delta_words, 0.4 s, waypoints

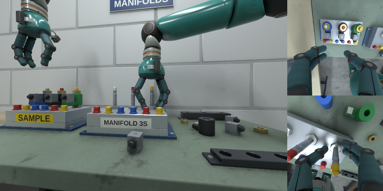R 26 30 319, -1 100 0, 95 1 32, 34, tips 0 -26 145, 12 25 146, -12 26 146. L -357 -112 318, 1 100 1, 99 -1 -10, 44, tips 0 32 146, 12 -30 147, -12 -30 147. Base. Head 6 0. Camera 105, 0 0 100, 100 0 0

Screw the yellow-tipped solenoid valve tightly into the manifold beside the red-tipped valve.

R right 1 near 1 tipaway 1 ccw 37 open 1t500500500i500501500m500501500 L right 0 open 1t500500500i500500500m500500500 B500500500 E500500
